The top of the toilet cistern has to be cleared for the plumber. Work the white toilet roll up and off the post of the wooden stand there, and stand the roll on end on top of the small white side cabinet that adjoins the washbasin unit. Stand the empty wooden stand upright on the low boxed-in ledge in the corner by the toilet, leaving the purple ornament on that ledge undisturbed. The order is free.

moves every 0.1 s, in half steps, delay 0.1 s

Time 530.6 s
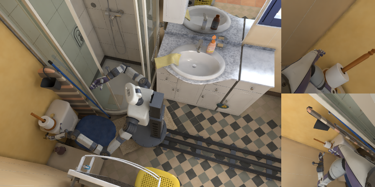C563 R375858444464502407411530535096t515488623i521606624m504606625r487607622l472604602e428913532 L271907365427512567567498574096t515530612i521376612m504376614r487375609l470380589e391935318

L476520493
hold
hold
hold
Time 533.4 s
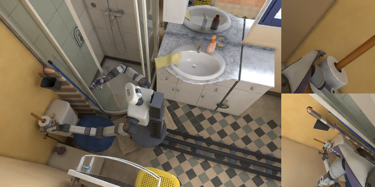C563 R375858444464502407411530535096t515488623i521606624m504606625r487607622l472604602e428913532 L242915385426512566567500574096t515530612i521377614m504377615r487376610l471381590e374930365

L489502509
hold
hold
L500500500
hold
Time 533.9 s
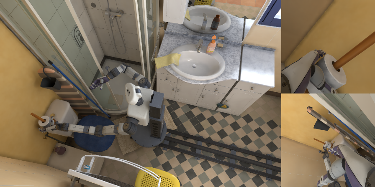C563 R375858444464502407411530535096t515488623i521606624m504606625r487607622l472604602e428913532 L241915386426512566567500575096t515530612i521377614m504377615r487376610l471381590e373928366

Lt500494504i500514509m500512508r500511508l501511509
Lt500489507
Li500515509m500513508r500512508l500511509
Li500514505m500513504r500512505l500510507
Lt500506497i500513503m500512503r500512503l500510506
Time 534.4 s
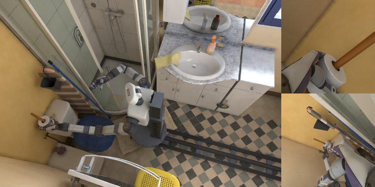C563 R375858444464502407411530535096t515488623i521606624m504606625r487607622l472604602e428913532 L241915386426512566567500575096t515521618i521390622m504389623r487387618l472391599e373928366

Lt501509494i500499500m500511501r500511502l501510505
Lm500513500r500514501
Lm500512500r500513500l500502501
Lt500492504i500509502m500499500r500499500l500501501
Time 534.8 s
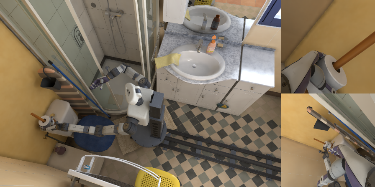C563 R375858444464502407411530535096t515488623i521606624m504606625r487607622l472604602e428913532 L241915386426512566567500575096t516530613i521393624m504403625r487403622l473403606e373928366

Lt499483508i500514503m500498500r501500500
Lt499477510i500515503m500499500
Lt499483507m500505500
Lt500487506r500504501
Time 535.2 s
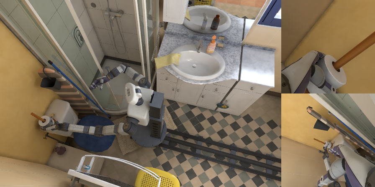C563 R375858444464502407411530535096t515488623i521606624m504606625r487607622l472604602e428913532 L241915386426512566567500575096t515524615i521400625m504400625r488400621l472403606e373928366

Li499511502m500507501r500505501l500502501
Lt499491504r500505501
hold
hold
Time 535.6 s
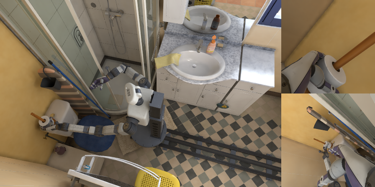C563 R375858444464502407411530535096t515488623i521606624m504606625r487607622l472604602e428913532 L241915386426512566567500575096t515519619i521403626m504404626r488403622l472405607e373928366

hold
R500494500e500494500 L500494500e499494497
R500482500e500482500 L500482500e499482497
R500466500e500466500 L500466500m501504500r500503500e499466497
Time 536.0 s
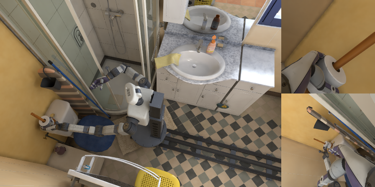C563 R375857444464502407411530535096t515488623i521606624m504606625r487607622l472604602e428911532 L241915386426513566567500575096t515515620i521405626m504405626r488404622l472405607e373927366

R500454500e498454499 L500452500e500456500
R502444501e496446499 L500440500i500507501r500504500l500501500e497450501
R500446500e496448499 L500444500m500504500e500452500
R500450500e498452499 L500450500r500504500e500454500
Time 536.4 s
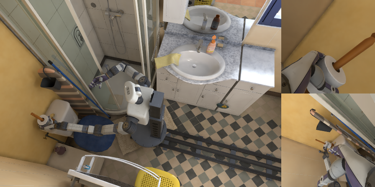C563 R375849444464502407411530535096t515488623i521606624m504606625r487607622l472604602e428904532 L241907386426512566567500575095t514515620i521405626m504405626r487405622l472406607e373920366

R501456498e500456500 L500458500t500497501l500499500e500456500
R500456500e500456500 L500456500r500504500e500456500
R500458500e502456501 L500456500e500456500
R500456500e500456500 L500454500r501504500e500456500
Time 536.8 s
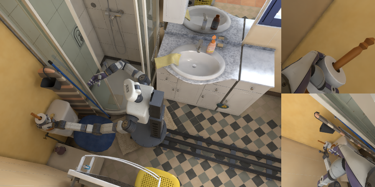C563 R375840444464502407411530535096t515488623i521606624m504606625r487607622l472604602e427895532 L241898386426512566567500575094t515516620i521407627m504406626r487406622l472405607e373912366

R502460501e500460500 L500458500m500503500r501505500l500501500e500458500
R502458501e500460500 L500458500e500458500
R500460500e500460500 L500458500t500496501e500458500
R500460500e500458500 L500458500e500458500
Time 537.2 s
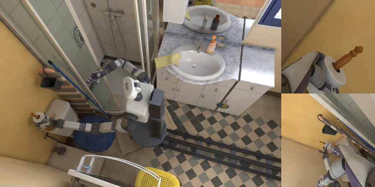C563 R375831444464502407411530535096t515488623i521606624m504606625r487607622l472604602e427885532 L241888386426512566567500575094t515516620i521407627m504407626r487407622l473407607e373901366

R500458500e500458500 L500458500e500458500
R500456500e500458500 L500458500i500506500m500503500e500458500
R500460500e500460500 L500460500r500505501e500458500
R501470498e506468502 L502468501e503462499
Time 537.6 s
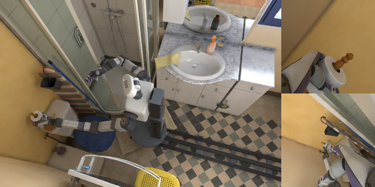C563 R375823444464502407411530535096t515488623i521606624m504606625r487607622l472604602e427878532 L241881386426512566567500575094t515516620i521407627m504407626r488407622l473406607e373895366

R502484501 L502482501e503474499
R502494501 Lt499495502m500503500r500503500
L500502500
hold
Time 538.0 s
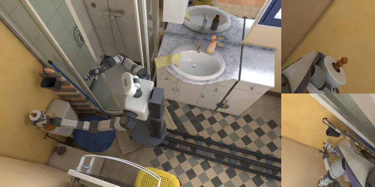C563 R376820444464502407411530535096t515488623i521606624m504606625r487607622l472604602e429874532 L241877386426512566567500575093t515516620i521408626m504407626r487407622l473406607e373890366

Lr500504500l500501501
Lt499495501i500507500m500504500
R501504498 L500488500t499491502i500510500m500508500l500505502
R506520492506496499500 L500468500r501504501l500501500
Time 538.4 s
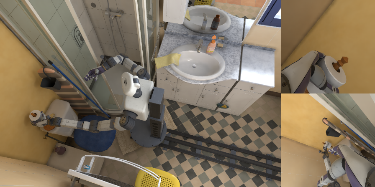C563 R375819444464502407411530535096t515488623i521606624m504606625r487607622l472604602e428874532 L241877386426512566567500575092t515515621i521408626m504408626r487407622l472407608e373890366

R511540483511490498500 L502442501t499491502
R518558476515486496500 L503418499m501506500l500502501
R522572471518484495500 L502398501t498491502r500503500
R524584465523480494500 L500386500
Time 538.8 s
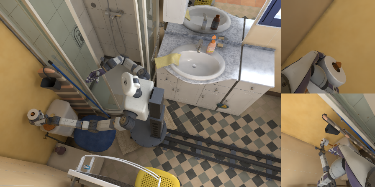C563 R377827442469508405410529532096t515488623i521606624m504606625r487607622l472604602e430877533 L241868386426512566567500575090t515513621i521409626m504408626r488408622l472408608e372887366

R526594462526478494500 L500378500l500501500
R527600460526478494500 L503376499
R529602461526478494500 L513382499500504500500
R529602461527476492500 L543408498500510500500e495488482
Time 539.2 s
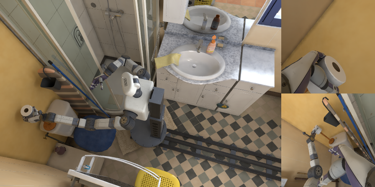C563 R383845434483525405407529524096t515488623i521606624m504606625r487607622l472604602e433882533 L241845386426512566567500575089t515512622i521409626m504408626r487408622l472410609e368876367

R529602461529476493500 L575436496502516501500e509536470
R529602461529476493500 L600476498500520500500e522574464
R527604463529476493500 L615498498500522500500e530586460
R525602466527478492500 L618520500500524500500
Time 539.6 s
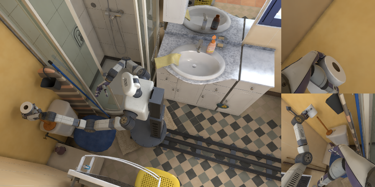C563 R389866427499542409405529515096t515488623i521606624m504606625r487607622l472604602e435887532 L254831386432512572573500569089t515512622i521409626m504408626r487408622l472410609e368879363

R527604467527478492500 L616530499500526500500
R527604467528476495500 L612540499500526500500
R526604469528476495500 L610546497500526500500
R526606469529476493500 L610552497500526500500
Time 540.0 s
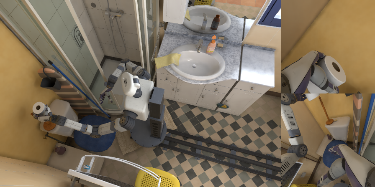C563 R395889420517560421405532504096t515488623i521606624m504606625r487607622l472604602e433892527 L279837386445512583583500555089t515512622i521409626m504408626r487408622l472410609e379899353

R526604469527478492500 L609552496500526500500
R523600472526478494500 L606550497500524500500
R523592477525480495500 L600546498500522500500
R521584480523482494500 L592544500500520500500
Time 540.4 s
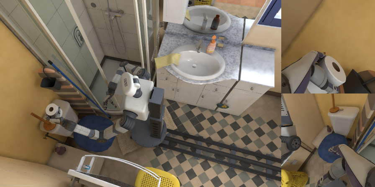C563 R400907415530570435407536497096t515488623i521606624m504606625r487607622l472604602e431895523 L298845386457512590590500543089t515512622i521409626m504408626r487408622l472410609e388909348

R520574482521484495500e490520469 L580538499500518500500
R516564484517486497500 L569534498501516498500
R513554487514488497500 L559528499501514498500
R510542490511490498500 L549524499500512500500
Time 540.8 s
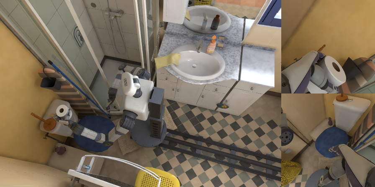C563 R405924412539577450409540491096t515488623i521606624m504606625r487607622l472604602e429900516 L316854386469512594595500531089t515512622i521409626m504408626r487408622l472410609e401919342

R507532493508494498500 L536518500
L520510499500504500500
R503506499
hold
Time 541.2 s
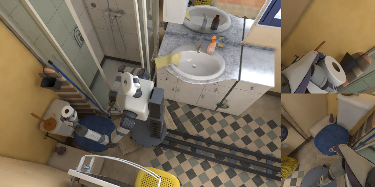C563 R406930411542579456410542489096t515488623i521606624m504606625r487607622l472604602e428900515 L322857386473512596596500527089t515512622i521409626m504408626r487408622l472410609e405921340

hold
hold
Re512524489
Re535558470
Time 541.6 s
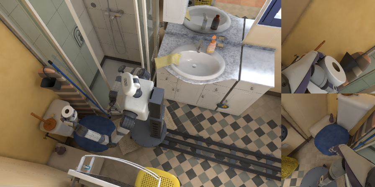C563 R406930411542579456410542489096t515488623i521606624m504606625r487607622l472604602e429902514 L322857386474512596596500527089t515512622i521409626m504408626r487408622l472410609e405921340

Re550580454
Re556580446
R500500500e557576437
Re558572428
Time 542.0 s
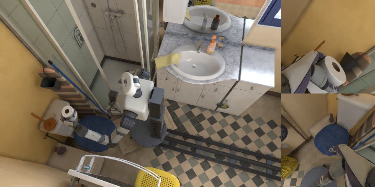C563 R406930411542579455410542489096t515488623i521606624m504606625r487607622l472604602e439917505 L323857386474512596596500527089t515512622i521409626m504408626r487408622l472410609e404921340

Re558568421
Re557560416
Re556550410
Re557542406
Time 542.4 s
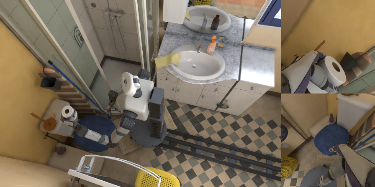C563 R406930411542579455410542489096t515488623i521606624m504606625r487607622l472604602e448927493 L322857386474512596596500527089t515512622i521409626m504408626r487408622l472410609e404921340

Re553534403
Re551526399
Re543516408
hold
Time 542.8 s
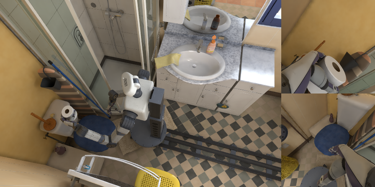C563 R406930411542579455410542489096t515488623i521606624m504606625r487607622l472604602e461935470 L322857386474512596596500527089t515512622i521409626m504408626r487408622l472410609e404921340

hold
hold
hold
B499500498
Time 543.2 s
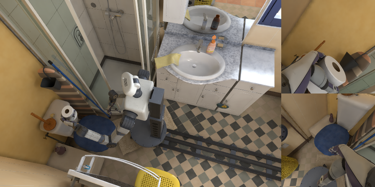C563 R406930411542579456410542489096t515488623i521606624m504606625r487607622l472604602e462935468 L322857386474512596596500527089t515512622i521409626m504408626r487408622l472410609e404921340

B496500496
B493500493
B490500490
B487500486
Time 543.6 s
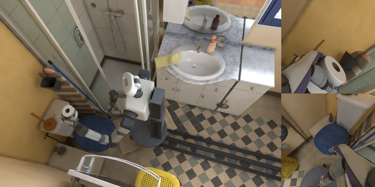C563 R408930412541579455410542491096t515488623i521606624m504606625r487607622l472604602e464935468 L324857388475512596597500525089t515512622i521409626m504408626r487408622l472410609e405921341

B484500483
B481499480
B478499478
B475499475
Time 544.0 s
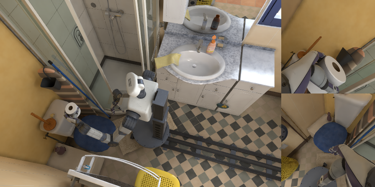C563 R415930414539579453409542496096t515488623i521606624m504606625r487607622l472604602e473935467 L330857394480512597598500520089t515512622i521409626m504408626r487408622l472410609e408921343

B472497472
B468496470
R502500501 B465496467
B462495464
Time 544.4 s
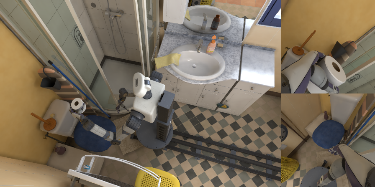C563 R428930417535579450409542503096t515488623i521606624m504606625r487607622l472604602e489935465 L342857405489512599599500512089t515512622i521409626m504408626r487408622l472410609e415921346

B459493462
B455491460
B453489458
B450487455
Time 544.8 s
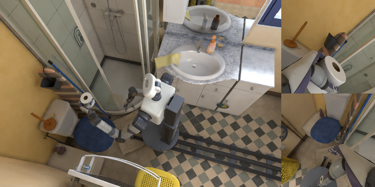C563 R450930420528579445410542515096t515488623i521606624m504606625r487607622l472604602e520935459 L363857420502512599600500498089t515512622i521409626m504408626r487408622l472410609e429921353

B447485453
B444482452
B443478451
B441475449
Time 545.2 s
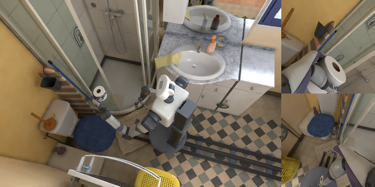C563 R478930423520579442414542528096t515488623i521606624m504606625r487607622l472604602e553935452 L392857435516512598599500484089t515512622i521409626m504408626r487408622l472410609e447921360

B439472447
B439469446
B438465445
B437462444
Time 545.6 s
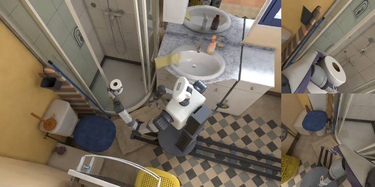C563 R512930426510579440419542541096t515488623i521606624m504606625r487607622l472604602e591935442 L429857451531512594595500468089t515512622i521409626m504408626r487408622l472410609e472921368

B437458443
B439455442
B441452443
B442449442
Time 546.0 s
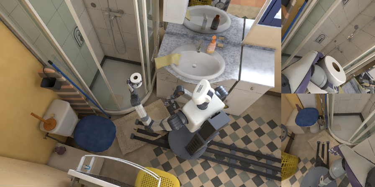C563 R547930426501579439426542553096t515488623i521606624m504606625r487607622l472604602e621935433 L468856464545512588589500455089t515512622i521409626m504408626r487408622l472410609e494921374

B444447442
B447445443
B450442443
B453441443
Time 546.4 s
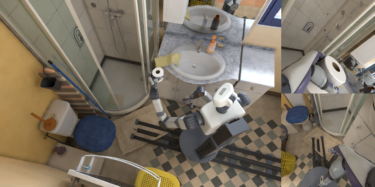C563 R588930426490579440436542565096t515488623i521606624m504606625r487607622l472604602e663935418 L517857476560512579580500440089t515512622i521409626m504408626r487408622l472410609e527921383

B456441444
B460441445
B463440445
B467441447
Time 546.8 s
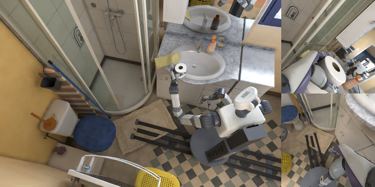C563 R629930424480579442448542575096t515488623i521606624m504606625r487607622l472604602e702935403 L568857485572512568569500427089t515512622i521409626m504408626r487408622l472410609e562921391

B470441448
B474442449
B478445451
B480446452
